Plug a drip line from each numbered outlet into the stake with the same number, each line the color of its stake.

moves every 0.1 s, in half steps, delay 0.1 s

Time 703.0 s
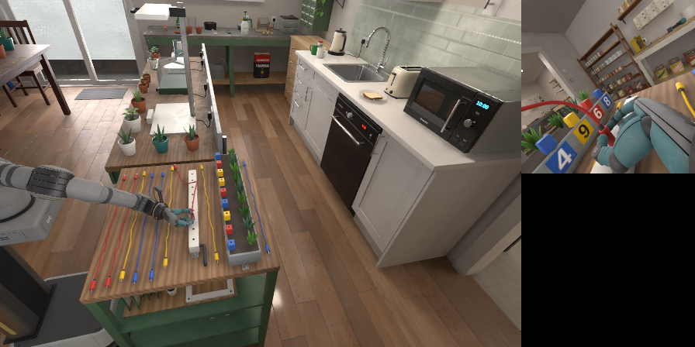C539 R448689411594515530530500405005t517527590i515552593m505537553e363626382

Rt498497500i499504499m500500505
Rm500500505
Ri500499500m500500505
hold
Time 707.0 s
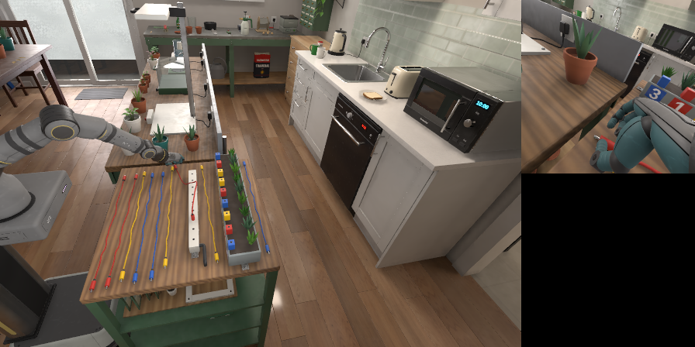C539 R405697501483591537591500542012t515522590i514557592m505537562e352603425

R497524507
R504514495
R506506484
R509500477
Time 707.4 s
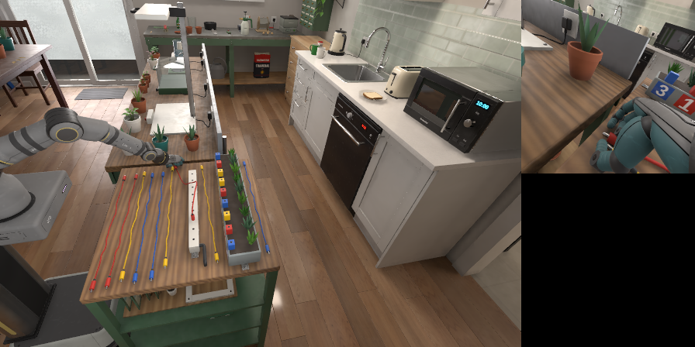C539 R405701502483591537591500542012t515522590i514557592m505537562e353607427

R510500476
R512500475
R510500476t499500500m500500501
hold
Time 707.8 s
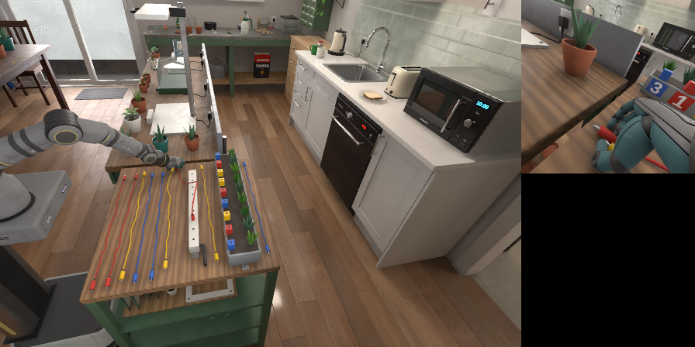C539 R406701498483591537591500542013t515522590i514557592m505537562e354607424

hold
hold
hold
hold
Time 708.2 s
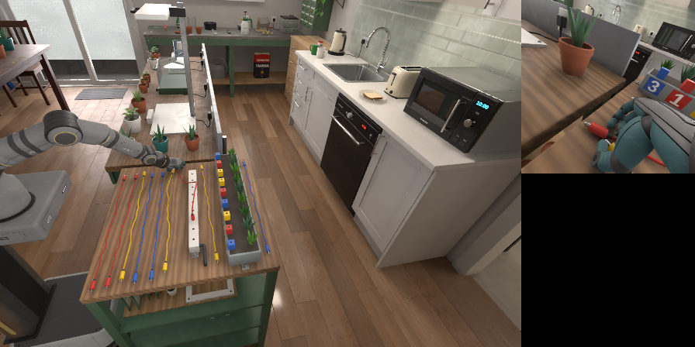C539 R407701497483591537591500542012t514522590i514557592m505537563e355606422

hold
hold
hold
hold
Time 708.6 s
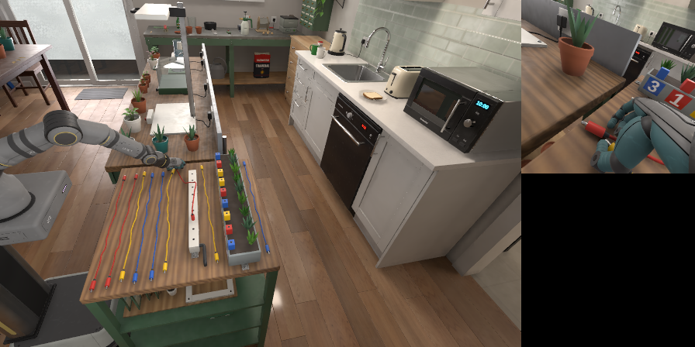C539 R407701497483591537591500542012t514522590i514557592m505537563e355606422

hold
hold
R502496496
R505480489500496500500
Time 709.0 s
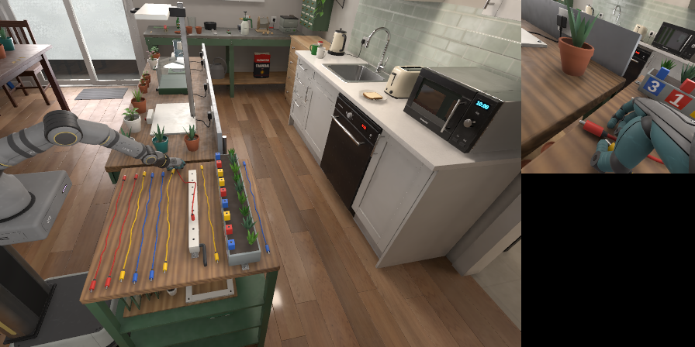C539 R407701497483591537591500542012t514522590i514557592m505537563e355606422

R509462482500494500500
R514452474500490500500
R516454470500490500500
R511470478
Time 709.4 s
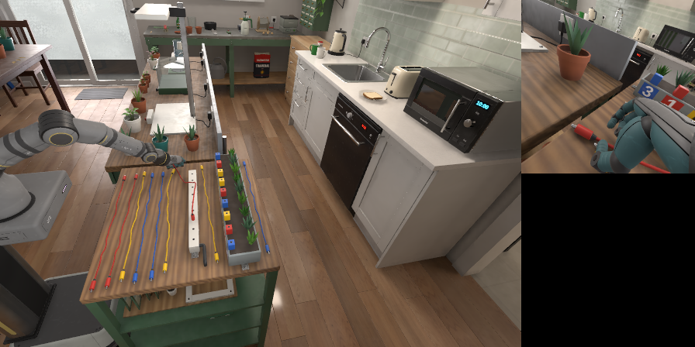C539 R408695494482591536589500545012t514522590i514557592m505537563e356604418

hold
hold
hold
R494500509
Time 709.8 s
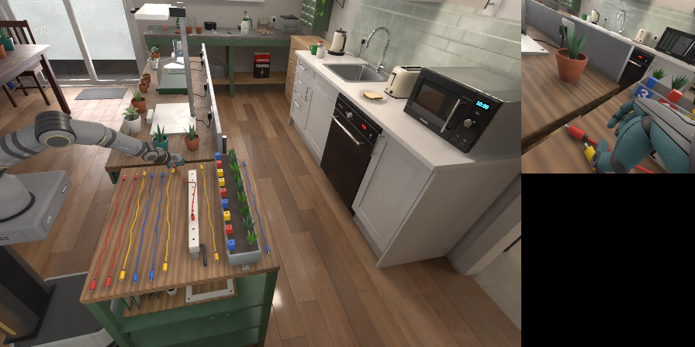C539 R409693492481591536588500547012t514522590i514557592m505537563e356603414

R487504523501498502500
R479508536
R476516543500498500500
R474526544
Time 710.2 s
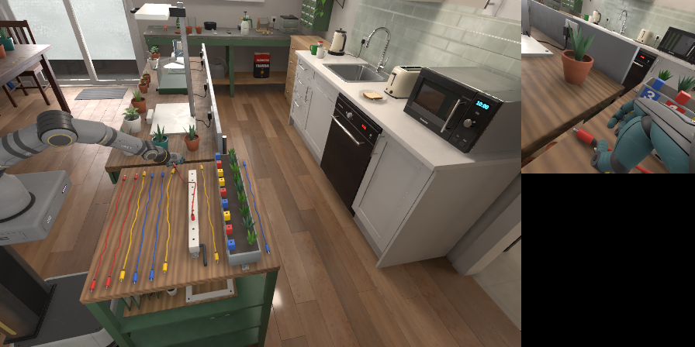C539 R407694496480591536588501548012t514522590i514557592m505537563e356603416

R477534540
R485536527
R493530512
R501518497
